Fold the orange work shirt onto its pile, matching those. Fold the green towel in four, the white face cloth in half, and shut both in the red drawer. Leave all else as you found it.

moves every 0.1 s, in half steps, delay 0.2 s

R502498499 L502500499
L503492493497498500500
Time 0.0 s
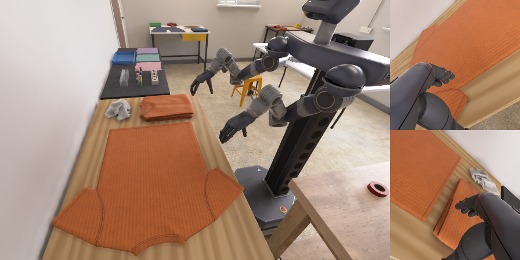C539 R519630498500600500402500478096t515488623i521606624m504606625r487607622l472604602e579627554 L552637408500600500598500522096t515512623i521394624m504394625r487393622l472396602e619637450

L503478483495492496500
L503460469491486494500
L502444457484480492500
L502434450480478489500e436442520
L503432449480478489500e440432525
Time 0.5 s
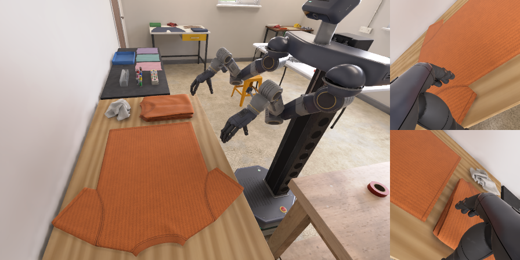C539 R518630498500600500402500478096t515488623i521606624m504606625r487607622l472604602e579627555 L552629402505600493595498532096t515512623i521394624m504394625r487393622l472396602e609632451

L503432449480476489500e446428524
L503432449480476489500e450434513
R503498498 L503432449480476489500e451448496
L502434447480476489500e451460483
L501434446480476489500e450466474
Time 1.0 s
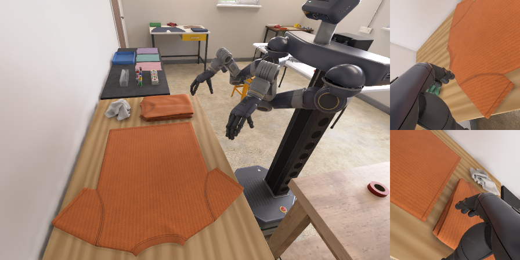C539 R518630498500600500402500478096t515488623i521606624m504606625r487607622l472604602e579627555 L552612390517596479586496550096t515512623i521394624m504394625r487393622l472396602e597617456

L502434447480478489500e453464475
L504442453483480490500
L502452462484484492500
L502464472488488494500
L503476480493492497500
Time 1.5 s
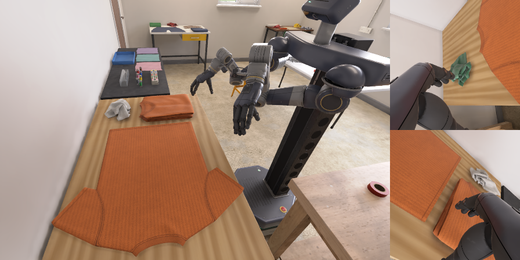C539 R518630498500600500402500478096t515488623i521606624m504606625r487607622l472604602e579627555 L553595376532589468574499568096t515512623i521394624m504394625r487393622l472396602e584606450

L504486488497496500500
hold
hold
hold
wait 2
L505500497
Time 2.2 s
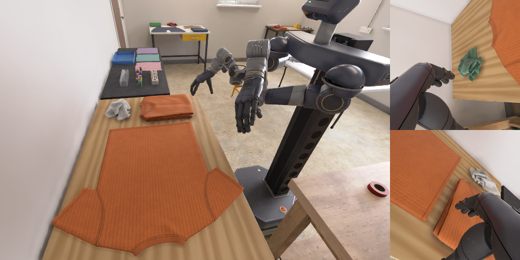C539 R519630498500600500402500478096t515488623i521606624m504606625r487607622l472604602e579627555 L553590372535587465570500571096t515512623i521394624m504394625r487393622l472396602e580604447

hold
L503500498
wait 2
B501500500
B507500500
B519500501
B531500501
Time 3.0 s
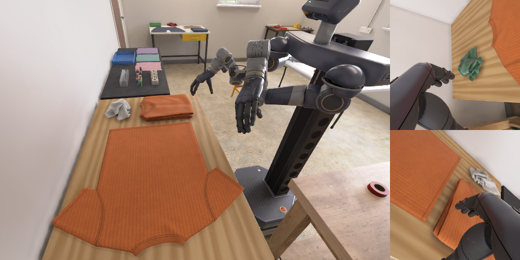C539 R518629498500600500402500478096t515488623i521606624m504606625r487607622l472604602e578627554 L553590372535587465570500571096t515512623i521394624m504394625r487393622l472396602e579604447

B541500501
B547500501
B550500502
B548500502
B544500501
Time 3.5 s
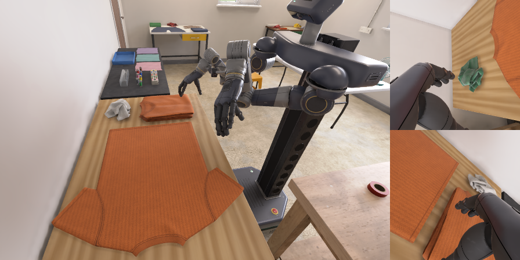C539 R495630492501600500403501477096t515488623i521606624m504606625r487607622l472604602e556627549 L530591366536587465570500572096t515512623i521394624m504394625r487393622l472396602e558604441

B536500500
B526500500
B514500501
hold
hold
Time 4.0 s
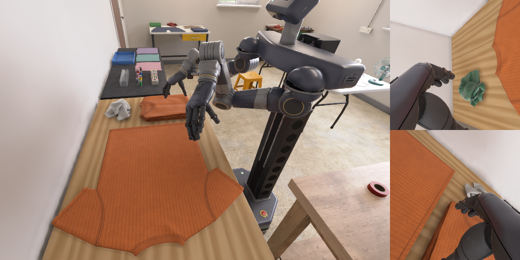C539 R478630488501600500403501477096t515488623i521606624m504606625r487607622l472604602e539627545 L513591362536587466569500572096t515512623i521394624m504394625r487393622l472396602e541604437

hold
hold
hold
hold
hold
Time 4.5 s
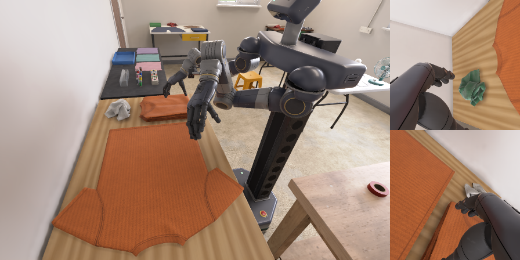C539 R479630488500600500403500477096t515488623i521606624m504606625r487607622l472604602e539627545 L515590362536587465569500572096t515512623i521394624m504394625r487393622l472396602e541604437

hold
R508504497t500504501i500496501m500496500r500496500l500497502 L512512499501504502500t500496501i500504501m500504500r500504500l500503502
R509514496t500512501i500488501m500488500r500488500l500491505 L517530500505506504500t500489501i500512501m500512500r500512500l500509505
R514522495t500510501i500487501m500488500r500488500 L527550503511510505500i500513501m500512500r500512500
R517528493t500512500i500489500m500488500r500488500l501491504 L537564504512514506500t500487500i500511500m500512500r500512500l501509504
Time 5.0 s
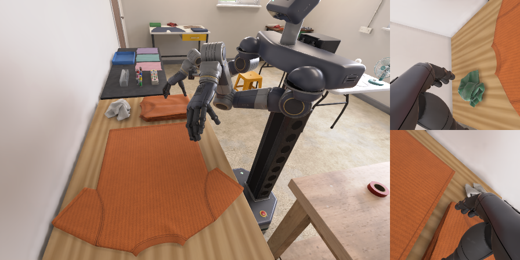C539 R479631488500600500403500477093t515493624i521600626m504601625r488601622l472601604e540628545 L516593362534588466571500570093t515507624i521400626m504399625r488398622l472399604e542606438

R520532493t500512500i500489500m500488500r500488500l501490503 L539570504513516508500t500488500i500511500m500512500r500512500l501510503
R521534492t500512500i500489500m500488500r500488500l501490502 L539572504513516508500t500487500i500511500m500512500r500512500l501510502
R521534492t500512500i500489500m500488500r500488500l500488501 L539572504513516508500t500487500i500511500m500512500r500512500l500512501e539538514
R520532493t500511500i500490500m500489500r500490500l500490500 L539572504515516507500t500499500i500502500m500504500r500506500l500506500
R518532495t500509499i500496499m500498499r500495500l500495500 L538572505515516507500t500490499i500505499m500502499r500505500l500505500
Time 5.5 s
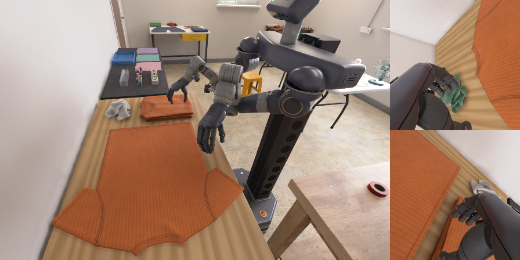C539 R484639486500600500403500477058t515510624i521582626m504583625r488583622l473586609e546634543 L524611364524593472580497560058t515490624i521417626m504417625r488416622l473414609e550615440

R518534495t500499500i500497500m500498500r500497500e536520492 L538572505513516508500t500499500i500504500m500503500r500503500l500502500
R520534493t500503500i500496500m500498500l500499500 L539572504513516508500t500496500i500505500m500505500r500504500l500504500
R520532493t501517496i500488498m500493499l500498500 L539572504513516508500t500498500
R520532493t500504500i500498500m500499500 L538572505515516507500t501489498i500505499e549538497
R520534493t500497500i500503500m500500501 L537570504515516507500t502475494i500513497m500505498e552532500
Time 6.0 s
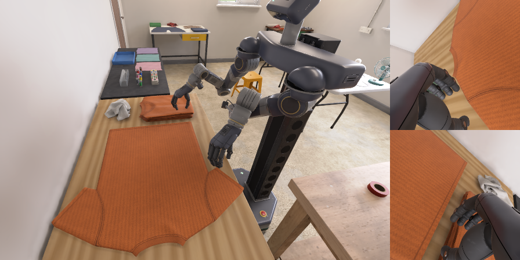C539 R489650485500600500403500477035t515522624i521571625m504574625r488575622l473578609e558642539 L535633366513597482589497545043t515482624i521425625m504424625r488425622l473423609e565630441

R519534492t499491502m500502501 L537572504513516508500t500496500i500503500m500502500e553526502
R520534493500502500500 L538572502513516508500t499509502i500495501m500500501e547516508
R520532493 L539572504513516508500m500498501e532504511
R518532495501500502500 L537570504513514508500e516496513
R517528496 L532560504512512506500i500499500e503494508
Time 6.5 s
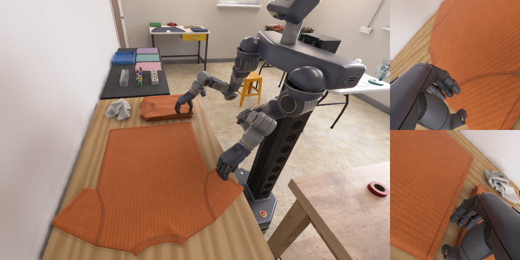C539 R493659483500600500402500478040t515519624i521574625m504575626r488575622l473577609e570646535 L544653367504600492595498531037t515478624i521427625m504426625r488425622l473423609e578635443

R512520496 L527548503509510506500
R509514496e510494510 L520534501507506503500
R508510497e502490516 L513522501506504501500
Re499492513 L507510500
hold
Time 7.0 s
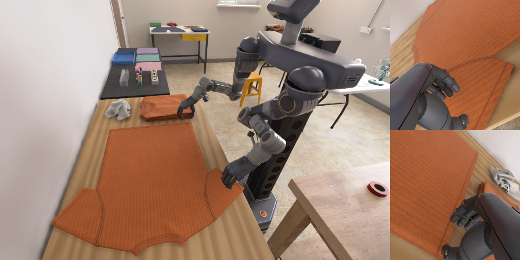C539 R496665482500600500403500478040t515519624i521574625m504575626r488575622l473577609e575646535 L550664368500600499597500523040t515480624i521426625m504426625r488425622l473423609e578634443

hold
hold
hold
R503498498
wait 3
R503514498e499490516 L503514500
R502528496e495480531 L503530500
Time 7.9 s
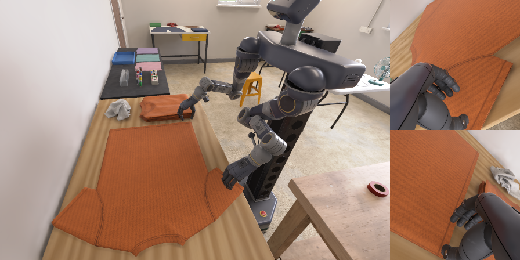C539 R496665482500600500403500478040t515519624i521574625m504575626r488575622l473577609e575645537 L550665369500600500597500522040t515480624i521426625m504426625r488425622l473423609e577635443

R500530497e491476536 L500534500
R502528499e489474532 L500528500
R502522499e491478526 L502522499
R502516499e494484519 L503518498
R502512499e493488515 L503514498
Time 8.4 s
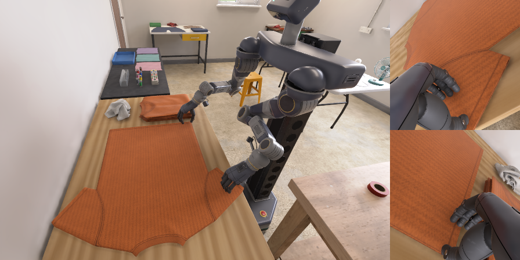C539 R496672482500600500403500478040t515519624i521574625m504575626r488575622l473577609e573639545 L550673369500600500597500522040t515480624i521426625m504426625r488425622l473423609e577633445

R503510500e492488513 L502510499
R502508499e490488514 L503508500
R502506499e489488512 L503508500
Re493492507
Ri500501501
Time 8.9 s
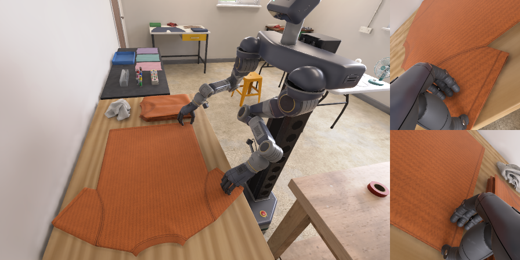C539 R496674482499600500403499478040t515519624i521574625m504575625r488575622l473577609e571636549 L550674369500600500597500522040t515480624i521425625m504426625r488425622l473423609e577632446

Rt501500500
Lm500500501
Rt501505500i500496500m500496500r500496500l500496500 Lt500496500i500503500m500503500r500504500l500504500
R500504500t500505500i500494500m500495500r500495500 L499508498t500495500i500504500m500504500r500505500
R499504498t500505500r500495500l500496500 L496506498i500504500m500505500r500505500l500505500
R496504498t500505500i500494500m500495500r500495500l500495500 L496506498i500504500m500504500r500505500l500505500
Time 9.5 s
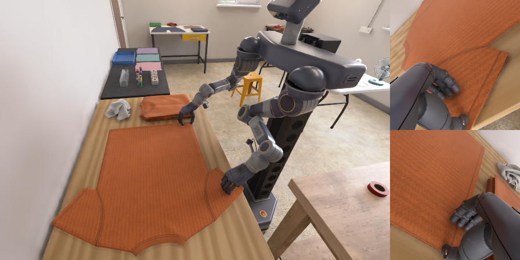C539 R496674482499600500403499478037t515521624i521572626m504573625r488573622l473575609e570635549 L550674369500600500597500522038t515480624i521426625m504427625r488427622l473426609e577632446

R496504498i500494500m500495500r500495500 L496506498t501496500i500504500m500504500r500505500l500505500
R497504500t500504500i500494500m500496500r500495500l500495500 L496506498t501496500i500504500m500504500r500505500l500505500
R499504498t500505500i500493500m500495500r500495500l500495500 L496506498t501495500i500504500m500504500r500505500l500505500
R498504497t500505500i500493499m500495500r500495500l500495500 L496506498t500495500i500504500m500504500r500505500l500505500
R496504498t500505500i500492499m500495500r500495500l500495500 L496506498t500495500i500504500m500504500r500505500l500505500
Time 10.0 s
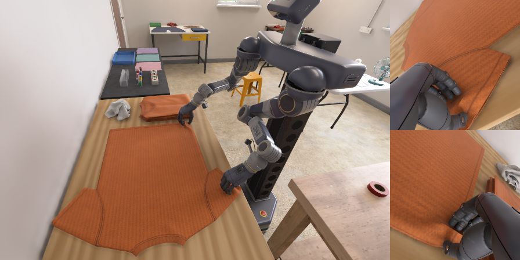C539 R495674481499600500403499478022t515527625i521564626m504565625r488565622l472567609e569636549 L548674368500600500597500522028t515476625i521433625m504434625r488436622l472434609e577633445

R497504500t500505499i500493499m500495500r500494500l500495500 L496506498t500494500i500504500m500504500r500505500l500505500
R497504500t500505500m500495500r500494500l500495500 L496506498t500494500i500504500m500504500r500505500l500505500
R496504498t500505500i500495500m500496500r500494500l500495500 L496506498t501494499i500504500m500504500r500505500l500505500
R496504498t500504500i500495500m500496500r500494500l500495500 L496506498t501493499i500504500m500504500r500505500l500505500
R496504498t500506500i500495500m500496501r500494500l500494500 L496506498t501494500i500504500m500504500r500505500l500505500
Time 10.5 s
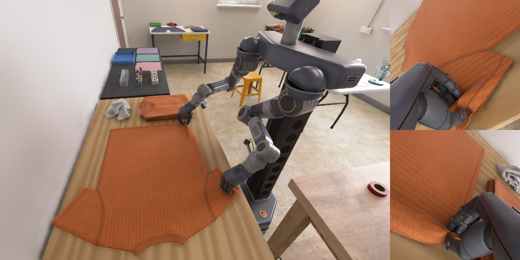C539 R493674481499600500403499478008t515533625i521555625m504557625r488556622l472559609e568636548 L547674368500600500597500522016t514470625i521439625m504439625r488444622l472442609e577633445

Rt500507499i500494499m500496500r500494500l500494500 L498506497i500504500m500504500r500506500l500506500
R499504498t500507499i500495499m500495500r500495500l500494500 L499506498t500496500i500504500m500504500r500506500l500506500
Rt500503499i500495499m500494500l501495500 Lt500494500i500504500m500504500
Lt500493499i500505500m500505500
Rt500506498i500497499m500499499 Lt500493500i500505500m500505500
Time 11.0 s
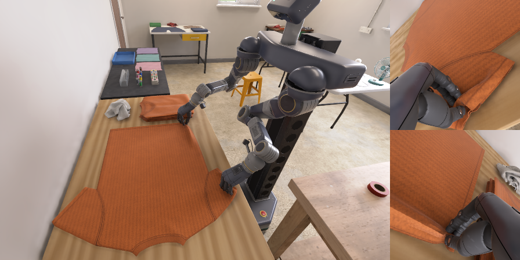C539 R492674481499600500403499478001t515535626i521551626m504552626r487548622l472550610e567636548 L546674368500600500597500522004t515464625i521445625m504445625r488452622l472450610e577633445

Rt502523493i499491496m500496497 Lt500493500i500505500m500505500
Rt504537484i498483492m501492495 Lt500498499i500506499m500506500
Rt506546475i497476488m501488494 Lt501488496i500506498m500503499
Rm501488493 Lt503472488i499515494m501507496
Lt505458478i498521489m501510493
